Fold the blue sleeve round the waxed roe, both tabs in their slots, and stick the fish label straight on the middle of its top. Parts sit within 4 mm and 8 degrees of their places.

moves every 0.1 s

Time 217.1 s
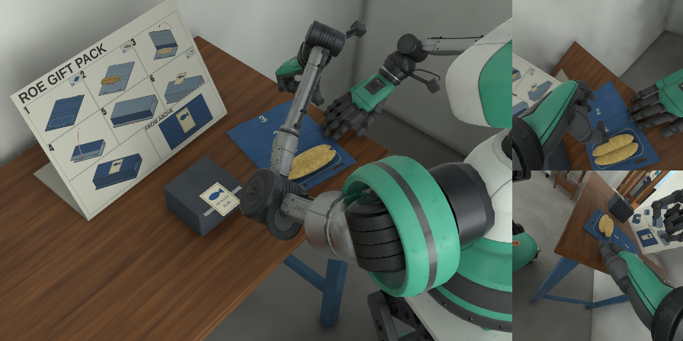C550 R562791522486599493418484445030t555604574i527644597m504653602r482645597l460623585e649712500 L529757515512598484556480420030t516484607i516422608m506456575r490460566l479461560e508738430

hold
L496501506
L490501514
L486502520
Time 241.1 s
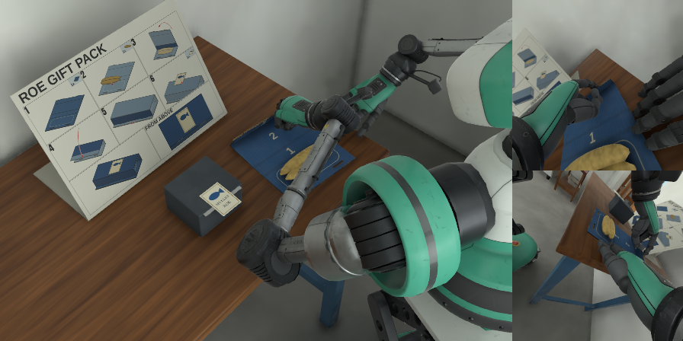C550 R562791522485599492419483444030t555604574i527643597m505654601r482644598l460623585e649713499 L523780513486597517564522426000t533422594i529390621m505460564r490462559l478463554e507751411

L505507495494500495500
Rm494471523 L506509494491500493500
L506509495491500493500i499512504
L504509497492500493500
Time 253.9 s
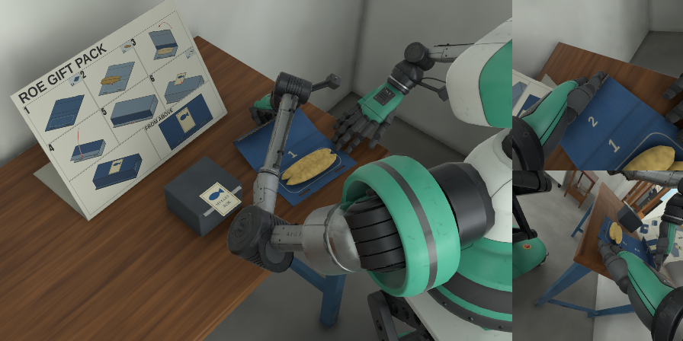C550 R567792514485598491424483437031t555604574i526644597m504656599r482645598l460623585e655712499 L516782513505599488536487408000t564404580i523419605m505416612r486422606l468431591e503746415

L507482493501500501500m500500499
Ri500498501 L509482491502500501500t501501500
Ri500501499 L510482489502500501500i500501500
Rr501500500 L513485486503500501500l500502500
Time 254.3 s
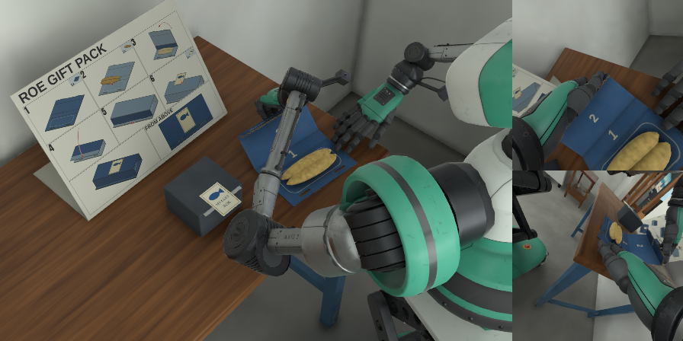C550 R567792514485598491424483437031t555604574i527644597m505656599r482645598l460623585e655712499 L520773509503600491536491407000t565405580i523418605m505416611r486422606l468430591e501746413

L515488484504500501500i501503499
Ri500501498 L516492482504500501500
L517495481504500501500i501505499
L517499481503500501500
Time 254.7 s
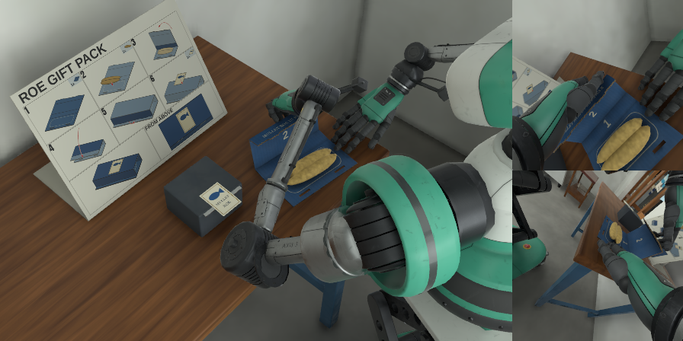C550 R567792514485599491424483437032t555604574i527644595m505656599r483645597l460623585e655712499 L526768502500600498537498407000t565405580i523417606m505416611r486422606l469433590e500747408

Ri500499500 L517502482503500501500l499499502
Ri500499501 L516504483i500506498
Rr499500500 L515504484i500504499l500499500
Ri500500501 L513503486
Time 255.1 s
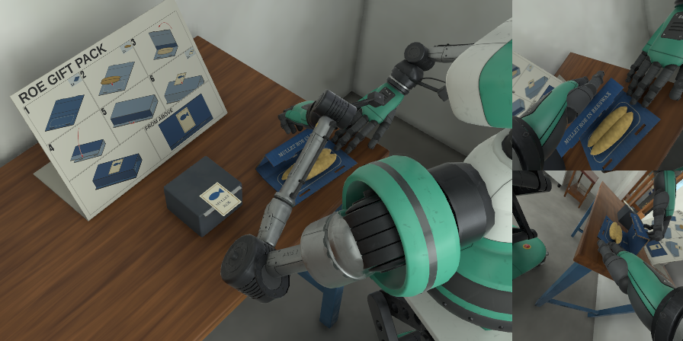C550 R567792514485599491424483437031t555604574i527644596m505656599r482645597l460623585e655712499 L532769494500600501537501407000t565405580i523420605m505416611r486422606l468432591e500750402

L510502490
L502502499498501499500
L494502508e497496507
L486502518496500499500
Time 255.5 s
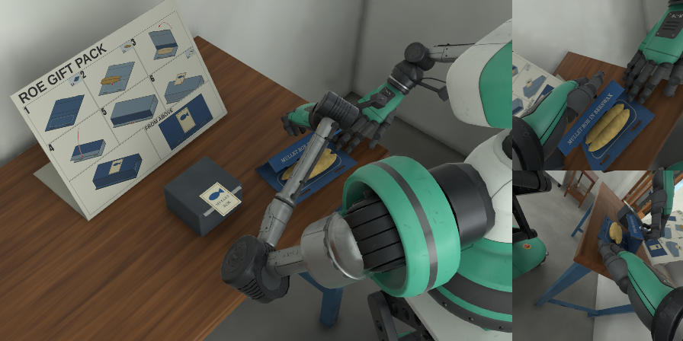C550 R567792514486599491424483437031t555604574i527644597m504656599r482645597l460623585e655712499 L533770494501600499536499407000t565405580i523422604m505416611r486422606l468431591e500750402

L480504523494500500500i500501500
Rr501500500 L480511524490501504500i500500501
L483518521488501508500i500499501
Ri500499501 L490523514489501510500
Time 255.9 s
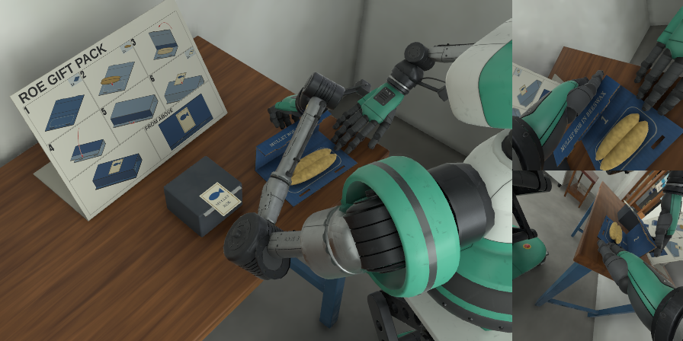C550 R567792514486599491424483437031t555604574i527644596m504656599r483645597l460623585e655712500 L525775503494599485536488408000t564404579i523422605m505416611r486422606l468431591e501747412

L495525507492502511500i500498500
L499522502495502510500
L499518500497501508500t500500501
L500511500
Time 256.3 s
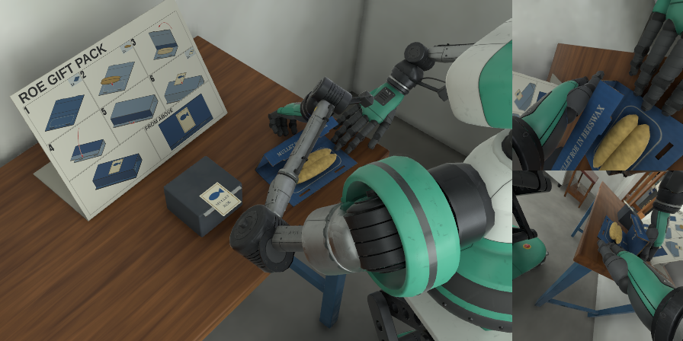C550 R567792514486599491424483437031t555604574i527643597m505656599r483645597l460623585e655712500 L524782503482596478536486408000t565404580i523420605m505416611r486422606l468431591e504747416

hold
L500502501500501501500
Rm498469525
hold
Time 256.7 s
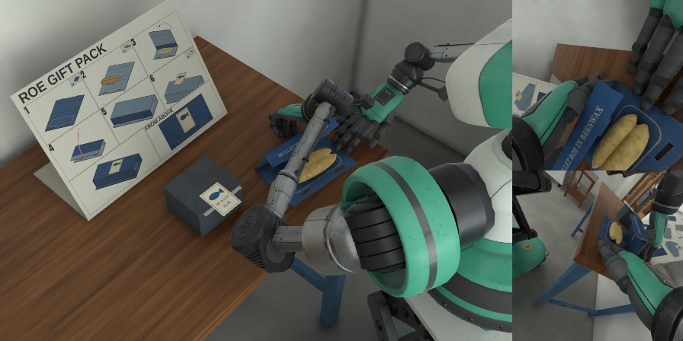C550 R567792514486599491424483437031t555604574i527643597m504656599r483645597l460623585e655712500 L524783503481596478536486408000t564404580i523420605m505416611r486422606l468431591e504747416

L500502501
Rr499500500 L502503499499500503500
L504505496497500506500
L505504495497501508500
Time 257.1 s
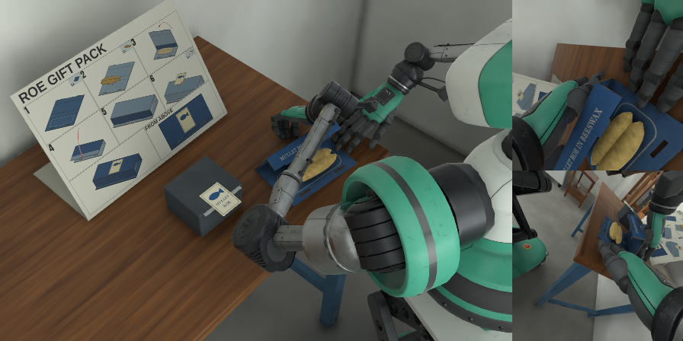C550 R567792514486599491424483437031t555604574i527643597m504656599r482645597l460623585e655712500 L525783501476594476536486408000t564404580i523420605m505416611r486422606l468431591e505747416

L505504495497501507500
Rr500500501 L504502497498501505500t501501499
L504503497
L502502499499500502500
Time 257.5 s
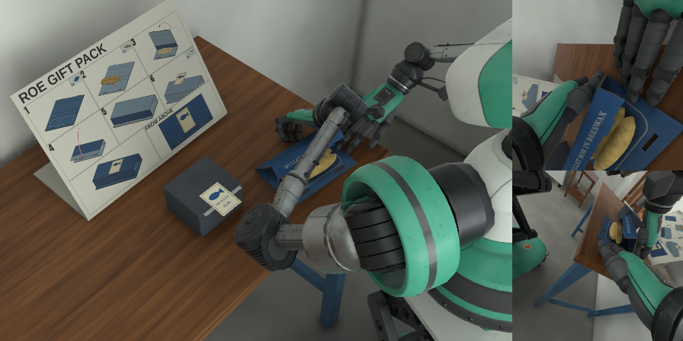C550 R567792514486599491424483437031t555604574i527643597m504656599r482645598l460623585e655712500 L526784500471592475536486408000t563404579i523420605m505416611r486422606l468431591e506747417

Ri501499501r501500500
Lt501501500
L501501501500501500500
Rr500501498 L501499500t501500501
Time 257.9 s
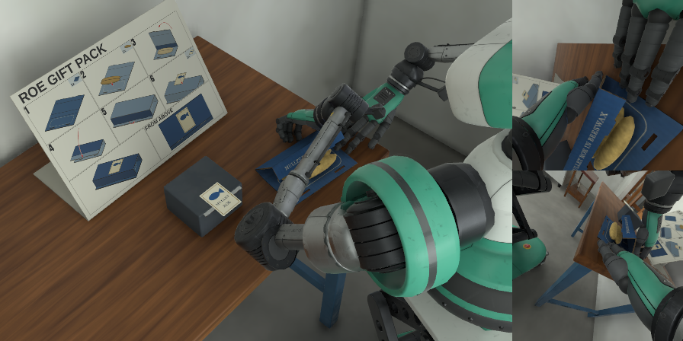C550 R567792514485599491424483437031t555604574i527643597m504656599r482645598l460623585e655712500 L527784500470592474537486408000t563404579i523419605m505416611r486422606l468431591e506748417

Rr500500499 L501497500t502501501
Rr500501498 L501496499501501500500i499500500
Ri500500501r500499500 L502495499502501499500t502502501
L502494497504500497500
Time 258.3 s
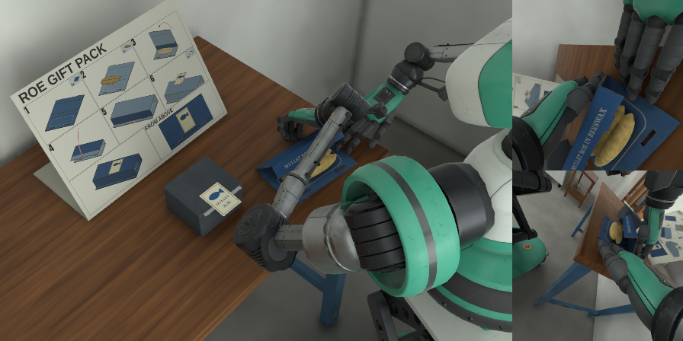C550 R567792514486599491424483437031t555604574i527644597m504656599r482645596l460623585e655712500 L527782499471592476536487408000t564404580i523418605m505416611r486422606l468431591e505748417

L503493497505499496500i500502500
Ri500497503r500500501 L503494496506500495500t502501500i500504499
Ri499497504r500500501 L503496497505500495500
Ri499498502 L501498498502500496500t501500500
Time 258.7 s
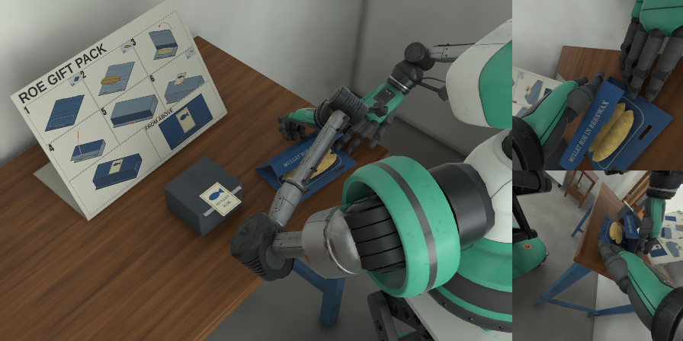C550 R567792514486599491424483437031t555604574i527643598m504656599r482645598l460623585e655712500 L529780497478596483537492407000t566405580i522419605m505416611r486422606l468431591e504749413

Ri500499501 Li501501500
Ri500498501 L500501501
Ri500499500
Ri500500499m499469525r500501500 Lt499499500i501502499
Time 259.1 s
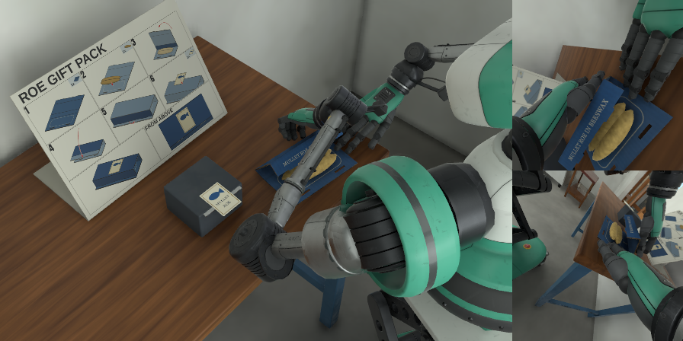C550 R567792514486599491424483437031t555604574i527643597m504656599r482645598l460623585e655712500 L529779497479596483537491407000t566405580i523419605m505416611r486422606l468431591e504749412

Ri500499500 L500502502
Ri500499501 L497502505499500501500t500500499
Rr500501499 L495502507498500501500t498499499
Rr500501498 L492505509496501502500i500501500
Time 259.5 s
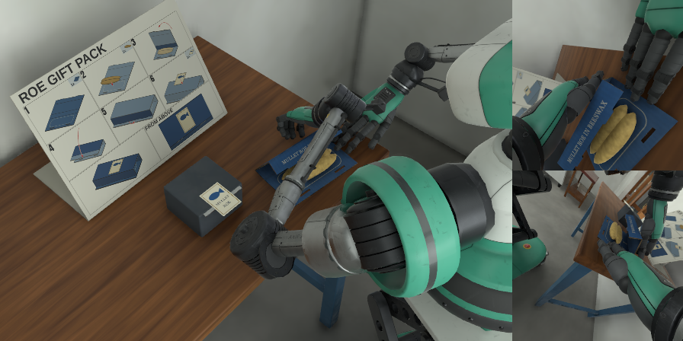C550 R567792514486599491424483437031t555604574i527643597m504656599r482645598l460623585e655712499 L528780498478596481537490408000t564404579i524421604m505416611r486422606l468431591e504748414

L492508510495501502500t500501500i499499501
Rr500500499 L495511507496501503500
Ri500499502 L499511503497501504500t502501500e501497505
L502509498497501505500t501501500
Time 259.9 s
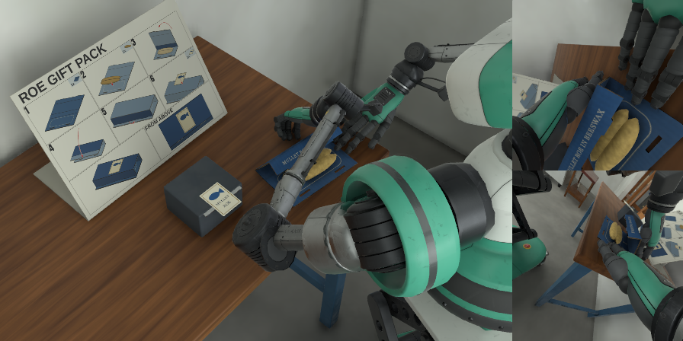C550 R567792514485599491424483437031t555604574i527643597m504656599r483644599l460623585e655712499 L526783500473593476536486408000t564404579i523420605m505416611r486422606l468431591e505747417

L503505497498500505500
Ri500501500 L503503497t501501501
Rr500502497 L503502498499501501500t500500501
Rr500502496
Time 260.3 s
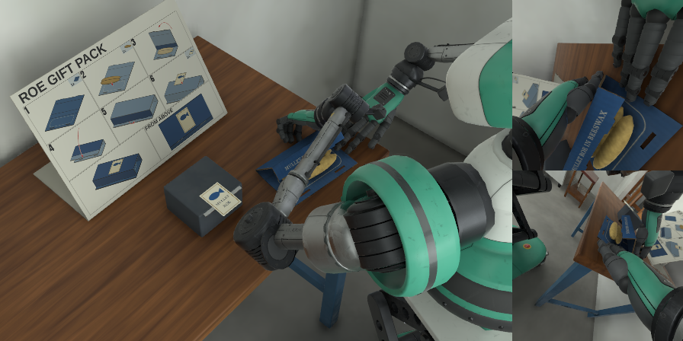C550 R567792514485599491424483437031t555604574i527644597m505656599r483644599l460623585e655712499 L527784499470592474537486408000t563403579i523419605m505416611r486422606l468431591e506747417

Ri500501499r499501496 Lt502501501
Ri500500499r499502495 Li501501499
Ri500501499r499503494 Lt503502501i501502499
Rr500501499 L501500500
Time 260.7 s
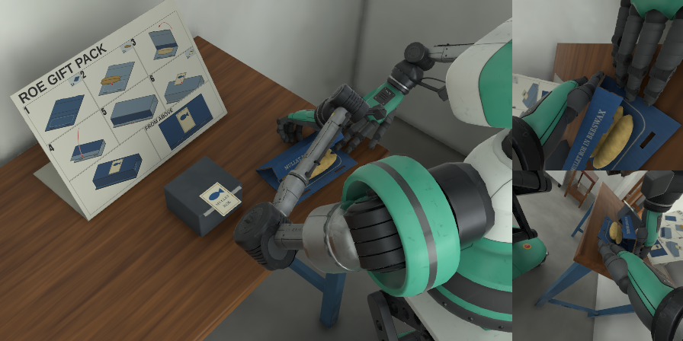C550 R567792514486599491424483437032t555604574i527644596m504656599r482647593l460623585e655712499 L527784499470592474537486408000t564404580i523418605m505416611r486422606l468431591e506747417

Ri500499500r501498503 L501498499
Ri500500499r501498504 L502495498501501500500
Rr500499503 L503494498503500499500i500503499
Ri500499501 L504494497504500497500i500504499
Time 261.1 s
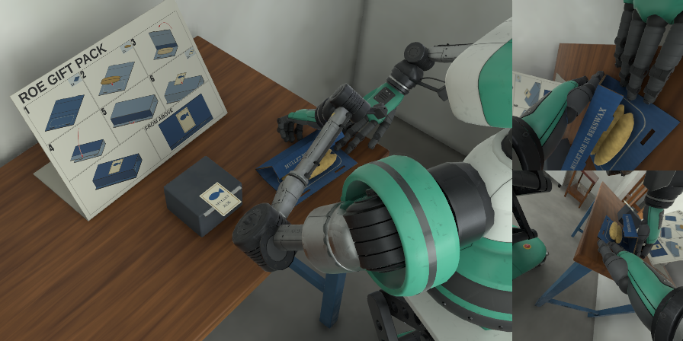C550 R567792514486599491424483437032t555604574i527644595m505656598r482646596l460623585e655712499 L527782498471593476537487408000t564404580i523417606m505416611r486422606l468431591e505747417

Rr500499501 L505493496505500496500t502502500
Ri500499501r500497502 L505493496506501495500i500506498
Ri500499502r500498502 L505494496505501494500i500508497
Rr500500499 L504496498503501496500i500509497
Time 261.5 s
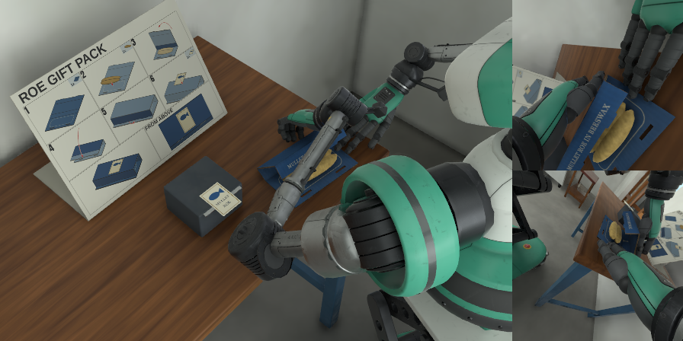C550 R567792514485599491424483437031t555604574i527644597m505656599r482644598l460623585e655712499 L528780497479596482538491408000t566406580i523415606m505416611r486422606l468431591e503748413

Rr500500499 Li500510497
Rm497468525r500501499 L503499500t501500500i500510497
Ri499500500 Li500510496
hold
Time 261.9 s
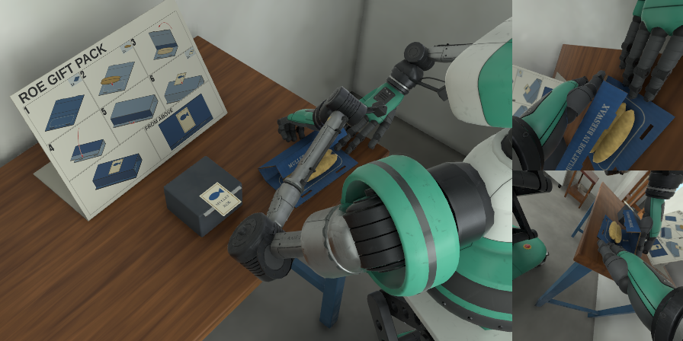C550 R567792514486598491424483437031t555604574i527644597m505656599r482645597l460623585e655712499 L529780497479596482538491408000t567406580i523417606m505416611r486422606l468431591e503748412

Rm497469525 Lt499499500i501510496
Lt498499500
Rm496469525 Lt498499500i501509497
Lt498499500i500509497
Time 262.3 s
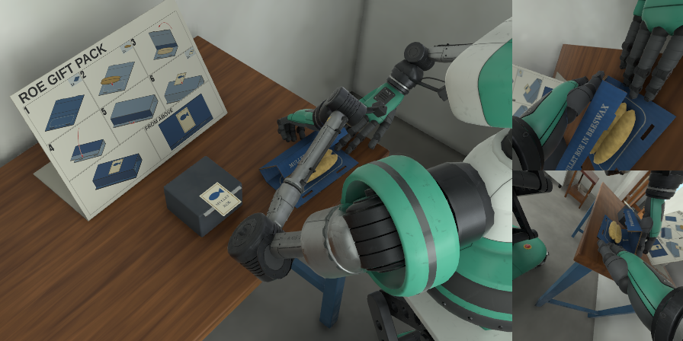C550 R567792514486598490424483437031t555604574i526644597m505656599r482645597l460623585e655712499 L528780497479596482538491408000t565405580i523419605m505416611r486422606l468431591e503748412

hold
L505499498501500497500
Ri500500499 L506498496503498494500
L508498493504498492500
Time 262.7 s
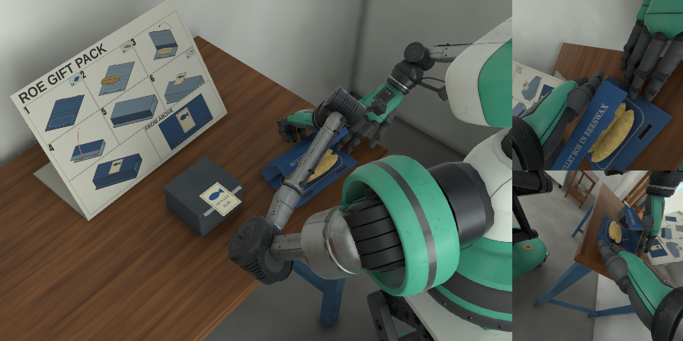C550 R567792514485598490424483437031t555604574i527644596m505656598r482645597l460623585e655712499 L530779496484597484540492409000t564404580i523420604m505416611r486422606l468431591e503749411

Ri501500500m496469525 L509498491504498491500
Ri500499501 L509498492503499492500
Rm495469525 L509500493502500493500
L507502496502501496500i501508498
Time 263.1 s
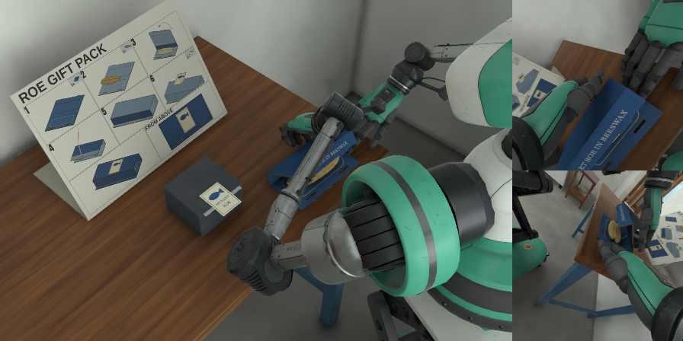C550 R567792514485598490425483437031t555604574i527643596m506656599r482645597l460623585e655712499 L532778494494599488541492409000t564404580i523421603m505416611r486422606l468431591e502750406

Ri500499502m494469525 Li501507499
L502505499502501499500i501505500
L502507500505501499500i501504501
Ri500499501 L501509500509501500500i500503501
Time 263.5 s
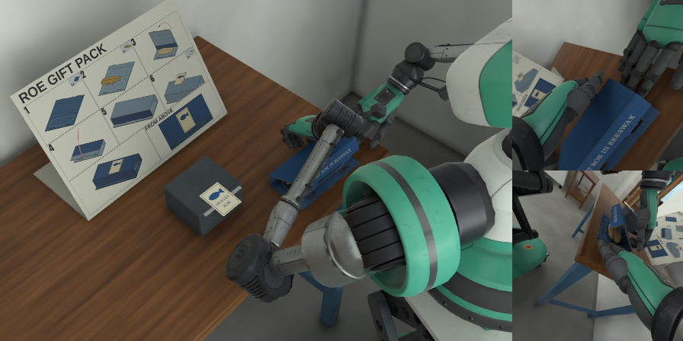C550 R567792514485598490425483437031t555604574i527644597m505656599r482645597l460623585e655712499 L533780493496600494541497409000t564404580i524423604m505416611r486422606l468431591e502751403

Rm494469525 L500510500513501501500i500502501
L500512500516501502500i500501501
L500512500518501504500
Rm494469525 L500510501519501506500i500501500
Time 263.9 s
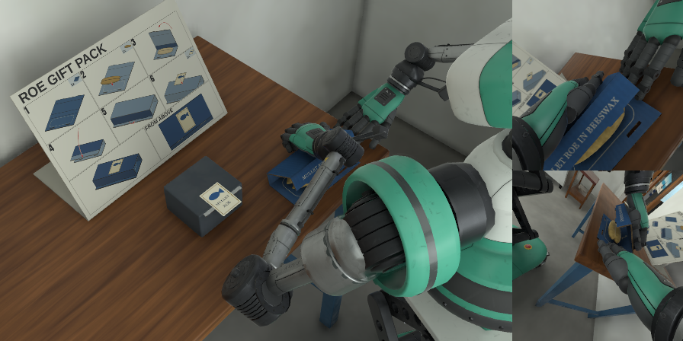C550 R567792514485598490425483437031t555604574i526644597m505656599r482645597l460623585e655712499 L533783494492598518540519410000t564404580i524421605m505416611r486422606l468431591e501753393

Ri501499501 L499508501519501508500t501500500
L499507502518501509500i500501499e501502481
Rm494469525 L499507502517501508500e502502484
L499506502514501506500t501501500i499500500e503502487
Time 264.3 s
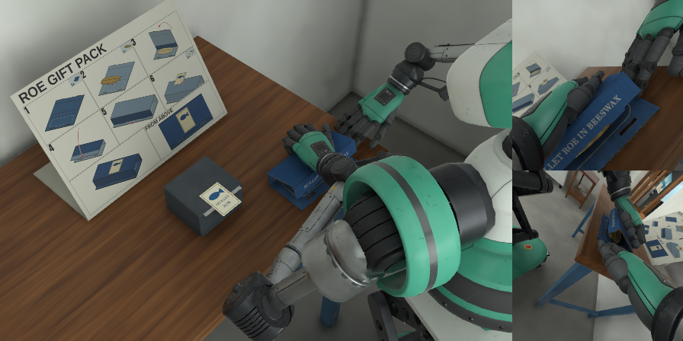C550 R568792514485598490425483437031t555604574i526644597m505656599r482645597l460623585e655712499 L532785496483591539536542417000t565404580i524421605m505416611r486422606l468431591e501754385

L499505501510500505500i499500500e504502491
L500503501506500503500e502502495
Lt500501500
hold
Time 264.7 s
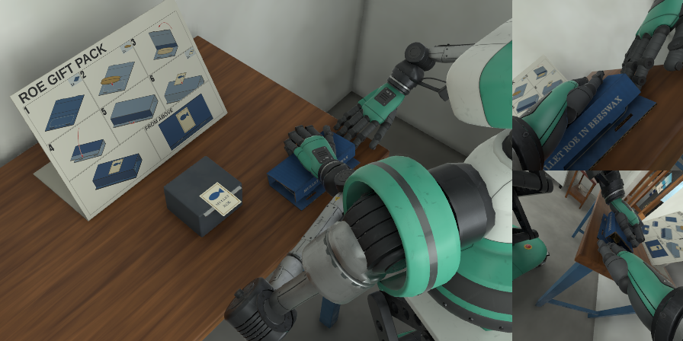C550 R568792514485598490425483437031t555604574i526644596m505656599r482645597l460623585e655712499 L532786496479586547535551421000t565405580i523420605m505416611r486422606l468431591e502754383

Rm494469525 L499501502
Li500500499
L500501500501499500500t500499500
Ri502499502 L501501499501498501500i501500500
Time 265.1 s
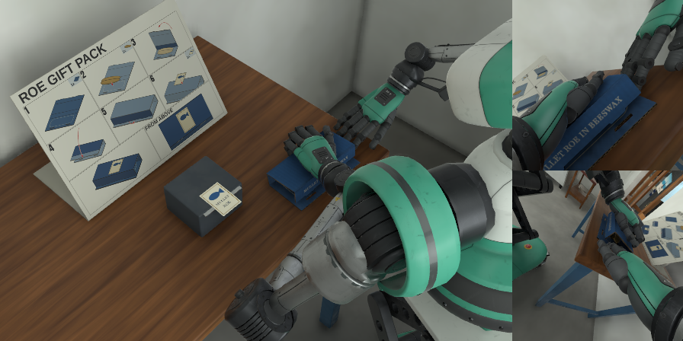C550 R568792514485598490425483437031t555604574i526644596m505656599r482645597l460623585e655712499 L532786496479585548535552422000t565405580i523419605m505416611r486422606l468431591e502754383

L502501499502497501500
Rm493469525 L502502498502497501500
Ri501497503 Lt500501500i500502499
R502514501505502491500i501496504 L501501499
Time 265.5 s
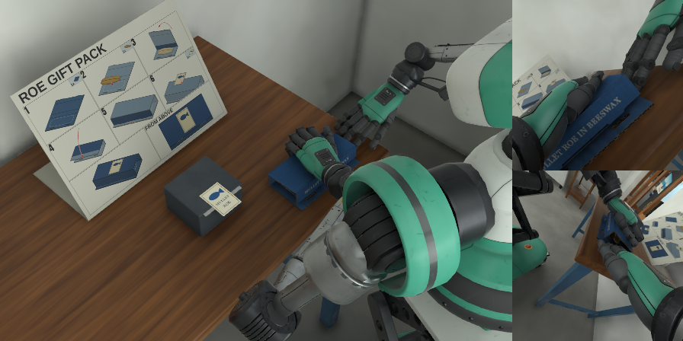C550 R568792514485598490425483436031t555604574i527644597m504656599r482645597l460623585e655712499 L532786495477584548537554424000t564404580i523418605m505416611r486422606l468430591e504756383

Ri501497503 L501501500l500502499
Ri501500500m494469525
R502515502i501499500 Li500503499l500503499
Ri501499500 Lt499500500
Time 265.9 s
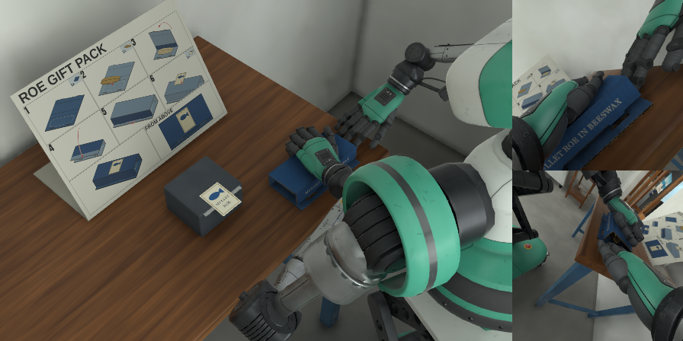C550 R568792514485598491425483437031t555604574i527644596m504656599r482645597l460623585e655712499 L533786495477584548537554424000t564405579i523419605m505416611r486422606l468431591e504756383

Rm493468525
Ri500498502 Lt499499500
L502502499t502500501i500503500
L502502498
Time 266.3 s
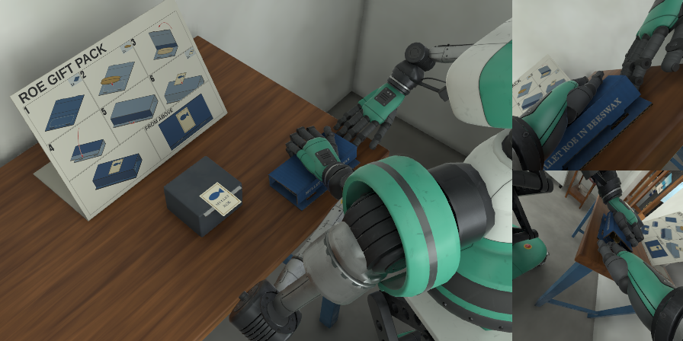C550 R567792514485598491425483436031t555604574i527644596m504656599r482645597l460623585e655712499 L533786495477584548537554424000t565404580i523419605m505416611r486422606l468431591e504756383

L502501498t501500500
L502502498t501501500
Lt498499500
Ri500498503 Lt500501500l500503500
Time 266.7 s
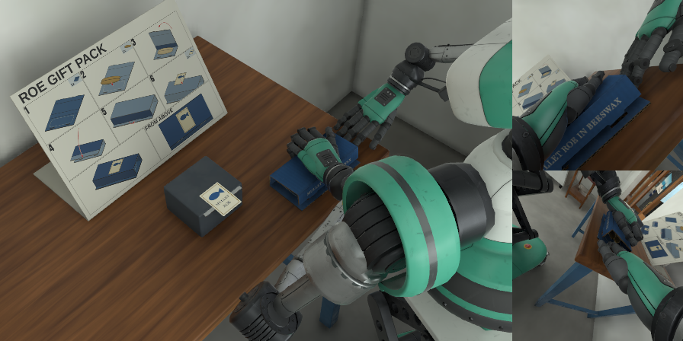C550 R567792514485598491425483436031t555604574i527643596m504656599r482645597l460623585e655712499 L533786495477584548537554424000t565404580i523419605m505416611r486422606l468431591e504756382

Lt499500500
Li500504499
Ri500499502
hold
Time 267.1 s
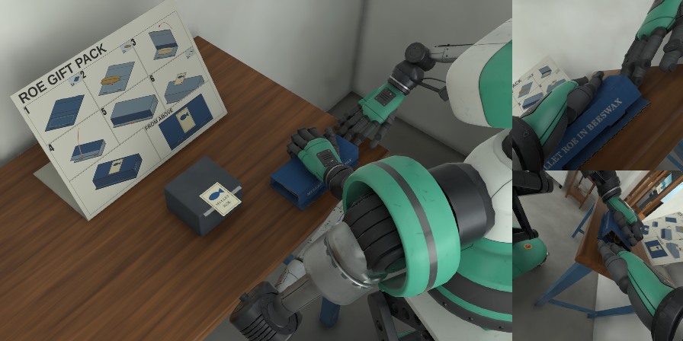C550 R568792514485598491425483436031t555604574i527644596m504656599r482645597l460623585e655712499 L533786495477584548537554424000t564404580i523419605m505416611r486422606l468432591e504756382

L500503501
Rm494469525 L499504501l501501499
Ri501498503
hold
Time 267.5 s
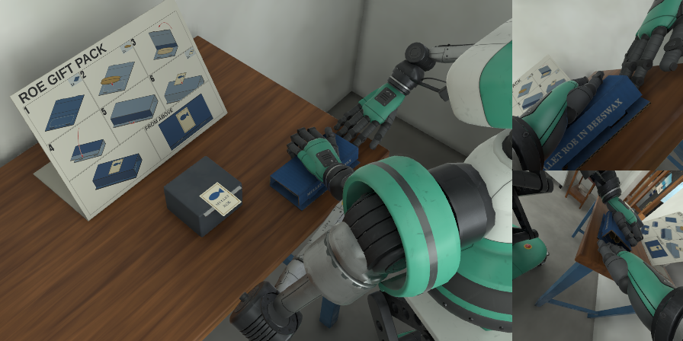C550 R568792514485598491425483436031t555604574i527644597m504656599r482645597l460623585e655712499 L533786495477584549537554424000t564405580i523420605m505416611r486422606l469432591e504756382

Ri501496504
Ri500495505 Ll500501500
Ri501499500m494468525 Lt501500500
Ri501500499 L499503501501499501500
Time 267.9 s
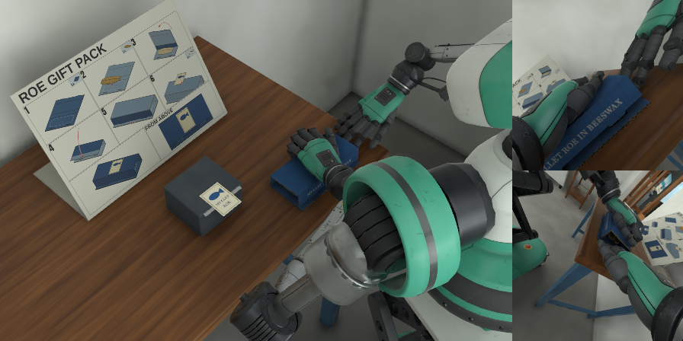C550 R567792513485598490425482436030t555604574i527642599m504655600r482645597l460623585e655712499 L533786495476584549537554424000t565405580i523420605m505416611r486422606l469432591e504756382

Ri501501498 L498503502
Ri501500498 L498503502501500501500l500501500
Ri501500498 Ll500500501
Ri501500497 Lt499499499
